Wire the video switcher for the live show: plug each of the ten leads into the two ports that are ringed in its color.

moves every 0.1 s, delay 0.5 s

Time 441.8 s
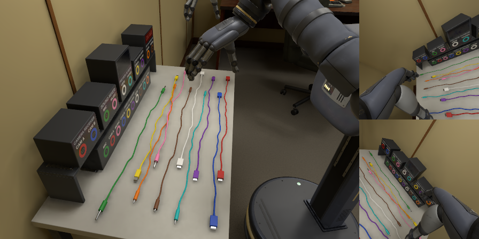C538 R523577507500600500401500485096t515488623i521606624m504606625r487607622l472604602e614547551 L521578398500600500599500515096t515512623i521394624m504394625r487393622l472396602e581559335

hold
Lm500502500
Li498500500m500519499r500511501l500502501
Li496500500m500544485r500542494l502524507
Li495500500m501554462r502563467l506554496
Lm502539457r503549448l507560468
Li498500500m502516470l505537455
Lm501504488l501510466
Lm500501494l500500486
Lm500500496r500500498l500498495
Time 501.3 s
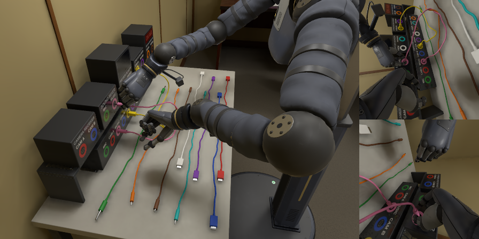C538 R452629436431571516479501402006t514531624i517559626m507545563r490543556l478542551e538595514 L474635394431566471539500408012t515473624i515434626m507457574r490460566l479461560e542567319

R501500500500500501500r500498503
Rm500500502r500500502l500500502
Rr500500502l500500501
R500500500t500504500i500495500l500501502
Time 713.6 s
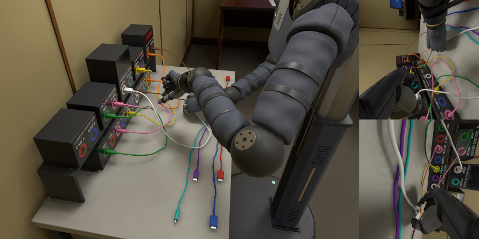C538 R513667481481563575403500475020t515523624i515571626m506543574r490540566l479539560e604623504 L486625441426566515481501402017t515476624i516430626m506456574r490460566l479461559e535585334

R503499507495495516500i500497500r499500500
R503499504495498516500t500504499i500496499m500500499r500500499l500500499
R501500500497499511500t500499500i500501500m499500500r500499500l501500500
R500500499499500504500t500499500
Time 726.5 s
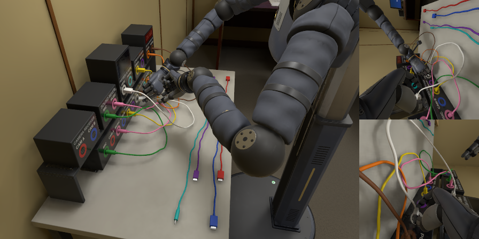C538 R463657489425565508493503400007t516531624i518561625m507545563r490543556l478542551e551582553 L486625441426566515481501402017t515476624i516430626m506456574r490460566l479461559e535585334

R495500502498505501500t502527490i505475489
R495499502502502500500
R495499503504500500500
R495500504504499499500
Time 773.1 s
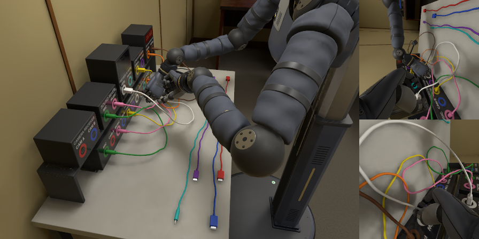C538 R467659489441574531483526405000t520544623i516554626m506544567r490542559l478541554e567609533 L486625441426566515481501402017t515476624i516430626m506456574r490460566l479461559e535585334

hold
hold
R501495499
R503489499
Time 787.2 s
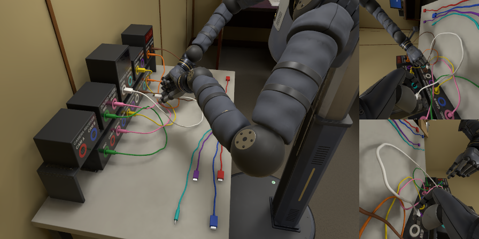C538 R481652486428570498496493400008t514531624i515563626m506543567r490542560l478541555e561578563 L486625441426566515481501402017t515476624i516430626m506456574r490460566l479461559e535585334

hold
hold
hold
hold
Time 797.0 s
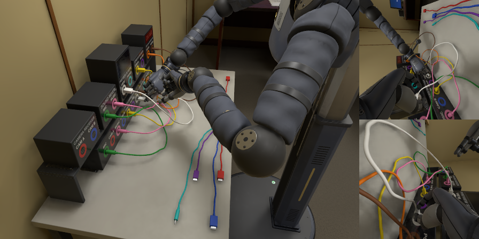C538 R465657489430571504489494401003t515536624i516561625m507545562r490543556l478542551e550579554 L486625441426566515481501402017t515476624i516430626m506456574r490460566l479461559e535585334

R494501503500511501500
R494501503500511501500
R494500504500509501500
R494500504500507500500
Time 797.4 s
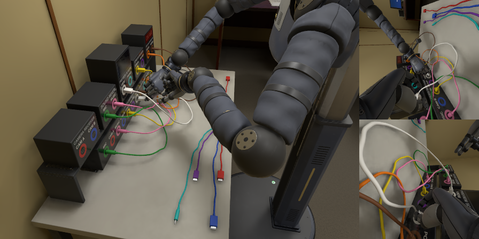C538 R465657490430571507484494401000t515539623i516558625m507545562r490543556l478542551e552581555 L486625441426566515481501402017t515476624i516430626m506456574r490460566l479461559e535585334

hold
hold
R494501505500502501500
hold
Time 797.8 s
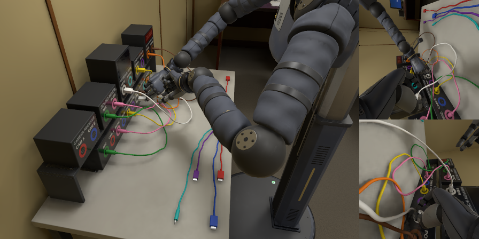C538 R466657489431571516471493404000t515538623i517558625m507545562r490543556l478542551e556587553 L486625441426566515481501402017t515476624i516430626m506456574r490460566l479461559e535585334

hold
hold
R493500506499498501500t502511496i501489496
R492500507498495501500i501488496
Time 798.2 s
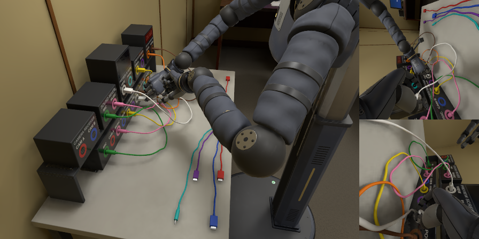C538 R466657489432571519467493406000t514537623i517557625m507545562r490543556l478542551e557589552 L486625441426566515481501402017t515476624i516430626m506456574r490460566l479461559e535585334

R491500508498494501500
R490500509498494501500
R489500509499496501500
R488500509500498501500
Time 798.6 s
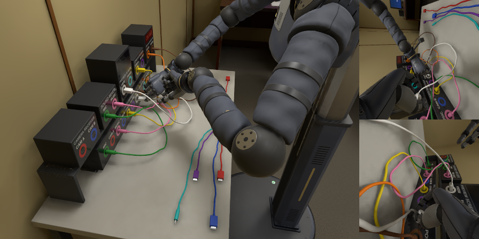C538 R466657489432571518467492406000t514537623i517557625m507545562r490543556l478542551e558590552 L486625441426566515481501402017t515476624i516430626m506456574r490460566l479461559e535585334

R486499508501499501500
R485499508
R485500509501500501500
hold
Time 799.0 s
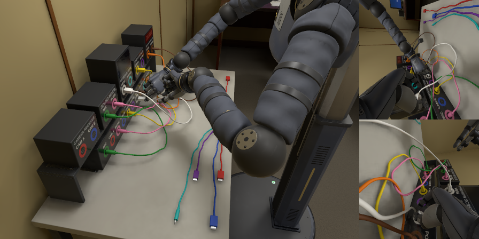C538 R465657489430571508476488404000t515538623i517557625m507545562r490543556l478542551e556586554 L486625441426565515481501402017t515476624i516430626m506456574r490460566l479461559e535585334

hold
hold
hold
R484499508t501514495i502484494
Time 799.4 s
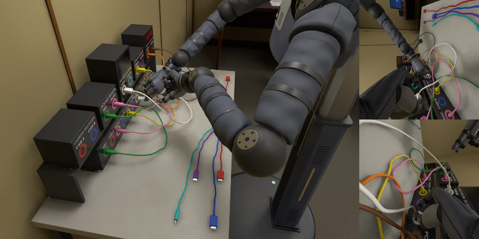C538 R465657489430571505481488403000t516538623i517557625m507545562r490543556l478542551e554584554 L487625441426565515481501402017t515476624i516430626m506456574r490460566l479461559e535585334

R483499508501501501500
R482499508501500501500i501483493
R482499508t500515495
R481499510501501501500
R482499511500500501500
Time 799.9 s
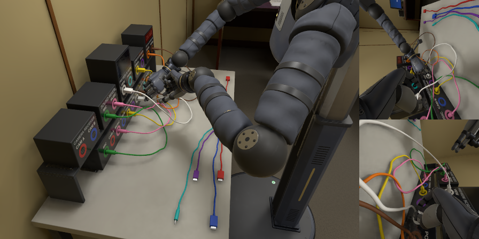C538 R465657489430571504482488402000t516538623i517557625m507545562r490543556l478542551e553584554 L487625441426565515481501402017t515476624i516430626m506456574r490460566l479461559e535585334

R481498511
R481498510
R481499510501502502500
R481500511
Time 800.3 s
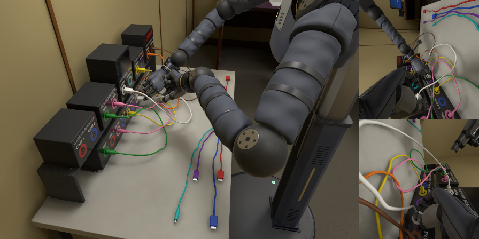C538 R464657489430571503484488402000t516538623i516557625m507545562r490543556l478542551e552582554 L487625441426565515481501402017t515476624i516430626m506456574r490460566l479461559e535585334

hold
R481499510
hold
hold
R490499505500501501500t500512496i503484494m500499501r500500501 L498501500t500498500i500504499
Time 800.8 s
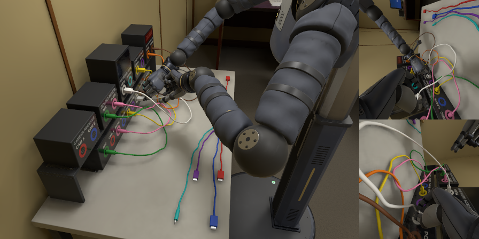C538 R464657489430572502486488402000t516539623i516558625m507545562r490543556l478542551e551581554 L487625441426565515481501402017t515476624i516430626m506456574r490460566l479461559e535585334

R498500501500500500500t499501499i501494498m499500504r500499502l500500502 L500500499t501493499i501509498m500500498r500500499l500500499
R500500500t499489501i500506500m500499506r500498506l501497505 L500500499501500500500t500498500i500504499m499500500r499500500l500500501
Rt498485501i499511500m500499507l501497507 L501500500t500501500i499498500m500500501l500500501
R504497500t498484501i499513500 L502500499500499500500i499496501m500500501r500500501
R509493498t499491501i499511500r500500502l501500504 L502500498500498500500
R517485497t500498500i499503500m500500502r500500502 L502501497500495500500
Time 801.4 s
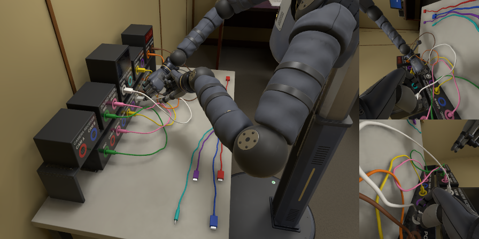C538 R464657489430572502486488402000t517539623i516558625m507545563r490543557l478542551e551581554 L487625440426565515481501402015t515475624i516432625m506456574r490460566l479461559e535585334

R524476496i499499500m500500504r500500502 L503502496500493501500
R530468495i500497500r500500502 L506504494499490501500
R534463494 L507504493499488501500
R536461493 L507504492500487501500
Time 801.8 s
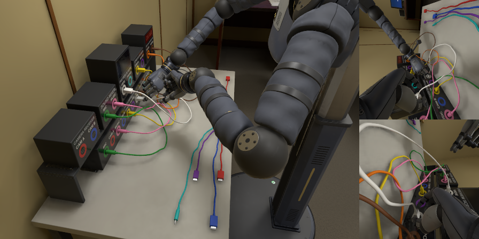C538 R464656489430572502486488402015t515526624i516568625m507544570r490541562l478539558e552581555 L487625440426565515481501402014t515474624i515433625m506456574r490460566l479461560e536585333

R536463495 L506505491500486501500
R537468501500501500500 L506505491500485501500
R537475507500503500500 L506504491499485501500
R529485510501508500500 L507504491499486501500
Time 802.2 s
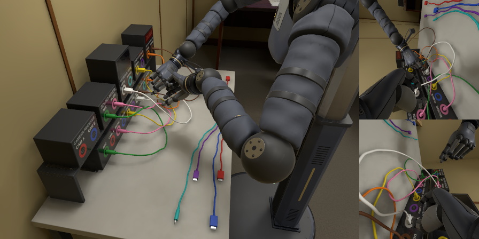C538 R476645487430572502486488402018t515524624i515570625m507543574r490541565l479539560e557576562 L489626438424565505494501400015t515474624i515433625m506456574r490460566l479461560e540589334

R520494510502514500500 L507505492500486501500
R515499511502518500500e516513500 L506505491500486501500
R514501513502519501500e513512499 L505505491499486501500
R515503516503519501500e513513498 L506505491499486501500
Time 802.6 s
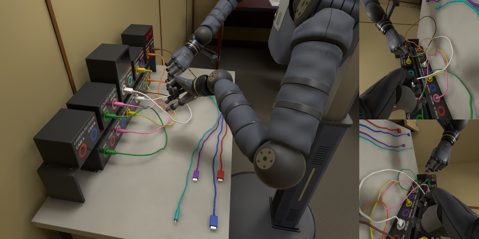C538 R490631486430571502485489402018t515524624i515569625m507544574r490541565l479539560e567569571 L491628434424564492512501401015t515474624i515433625m506456574r490460566l479461560e548597336

R516506519503519500500e513513497 L506505492499485501500
R517507520503519500500e512512497 L506505492500485501500
R516506519503518501500e510511497 L506505492500486501500
R516506519503518501500 L505505491499486501500
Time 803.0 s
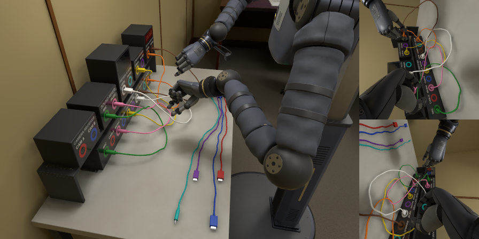C538 R500627491432571517467491406018t515524624i515569625m507544574r490541565l479539560e577571573 L494630429427563475532501405015t515474624i515433625m506456574r490460566l479461560e555604341

R515507520503519500500 L505505491499486500500
R515507520502519500500 L504505492500486500500
R515506520502518501500 L504505492500486501500e507508515
R516506520503518501500 L504505493499486501500
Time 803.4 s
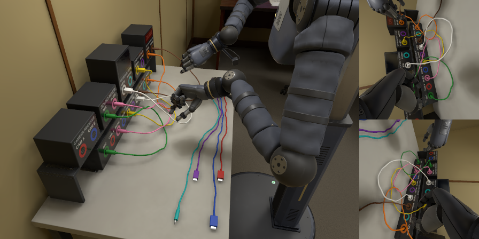C538 R508629501440570540439494421018t515524624i515569625m507544574r490541565l479539560e582576573 L497632424434562458554501416015t515474624i515433625m506456574r490460566l479461560e562609347

R515506520503519500500 L505505493499486501500
R515507519503519500500 L504505492499485501500
R514507519503519500500 L504505492500485501500
R512507518503519500500 L504505493500486501500
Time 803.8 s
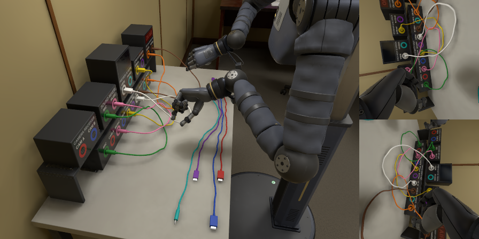C538 R515632510453568557420495440018t515524624i515569625m507544574r490541565l479539560e586581571 L499634420444562445571501429015t515474624i515433625m506456574r490460566l479461560e567614353

R511507517503518500500e497511491 L504506493499486501500
R510507514503518500500e496512491 L505508490499487501500
R509507514503518500500e497512490 L507511485500488500500
R512510518502516500500e503507494 L512517479500491500500
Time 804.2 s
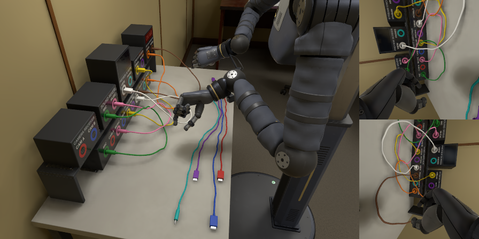C538 R523635520471565570407497464018t515524624i515569625m507544574r490541565l479539560e589586568 L502637416456560433584502446015t515474624i515433625m506456574r490460566l479461560e570617360

R517514523502514500500e510501501 L515521475500493501500
R522521529502511500500e516495506 L516523475499493501500
R524527532502509501500e518492508 L514523477500493500500
R521529529501508501500 L511520482500495500500
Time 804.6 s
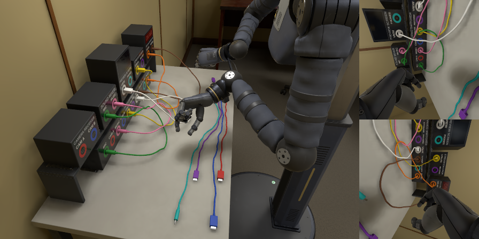C538 R528638527491562578400497491018t515524624i515569625m507544574r490541565l479539560e588591565 L504640412470560426593503464015t515474624i515433625m506456574r490460566l479461560e574620366

R517526523501507500500 L508517486500496500500
R512518515500505500500 L506512490500497500500
R507511509500503500500 L503507494500498500500
R503505504500502500500 L502503497
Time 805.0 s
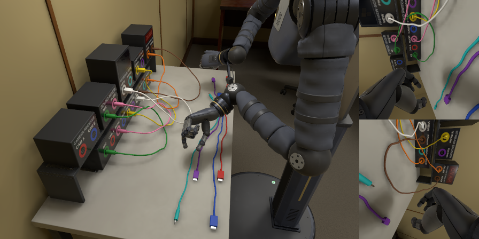C538 R535643536505560580400497509018t515524624i515569625m507544574r490541565l479539560e592591564 L510648402477559423596503474015t515474624i515433625m506456574r490460566l479461560e580618361

hold
R500500500
hold
Rt500502500i500499500 Lt500498500i500502500
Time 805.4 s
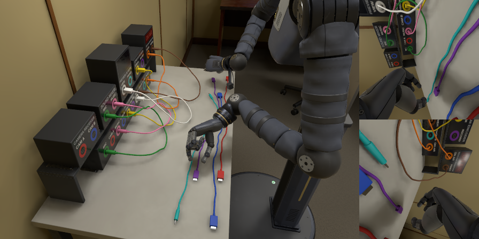C538 R544655547513559580402496519018t515524624i515569625m507544574r490541565l479539560e598590566 L514655396482559421598504481015t515474624i515433625m506456574r490460566l479461560e583616358

R500501499500498500500t500504500i500496500l500500499 L500501501t501493499i501507499m500500499r500500499l500500499
R501504497500496500500t500501500i500499500 L500504501t500498500i500502500m499500500l500500499
R502508495500492500500t500505499i500495499m500500499 L500508500t500493499i500507498m500500499
R503511493500489500500t500499500i500501500m499500500 L501512500499501500500t499502501i499498501m500500501l500500501
R504513493500487499500 L501516501i499497501r500500501
R504515493500486499500 L501518501500501500500
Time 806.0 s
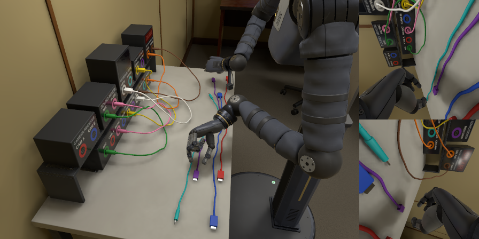C538 R544656547514559579402496520017t515524624i515569625m507544574r490541565l479539560e598590566 L514656395483559421598503481014t515474624i515433625m506456574r490460566l479461560e584616358

R502517495500491500500 L501517500e497500500
R501517496 L501514500
R500513498 L500510500
R500508499 L499506500
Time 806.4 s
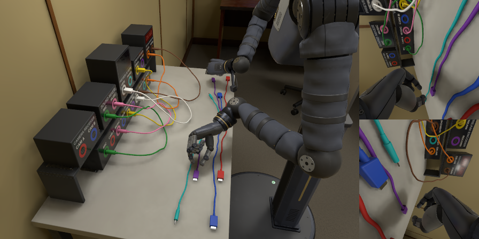C538 R544659546506559581401496510012t515528624i515566625m506544574r490541565l479539559e599590566 L514659395482559421598503481006t515469624i515438625m506456574r490460566l478461559e584617358

R500504500
hold
R500502500500499500500t502503500i500497500 Lt502500500
Rt502508498i501492498m500500497r500500498l500500498
